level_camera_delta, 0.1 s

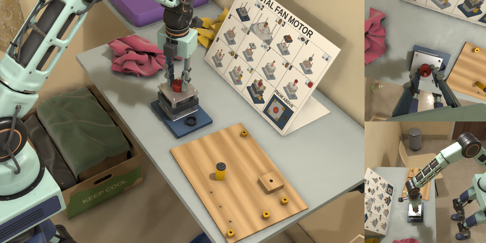R -12 967 1072, 0 100 0, 88 0 -47, 34. Base. Camera 1092, 0 73 69, 100 0 0

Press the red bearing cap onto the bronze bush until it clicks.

R500507500500500500468 B500500500
